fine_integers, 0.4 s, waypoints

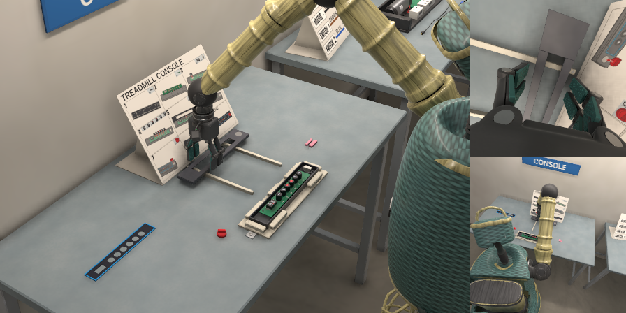R 786 -174 40, -1 1 -100, 97 -22 -1, 76. Base. Camera 136 1309 1171, 29 -77 -57, -94 -35 0
78605,-17437,3960,-24471,-19473,-24,7626,0,0,0

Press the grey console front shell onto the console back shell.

78608,-17376,3433,-24447,-19531,-55,7625,0,4,0
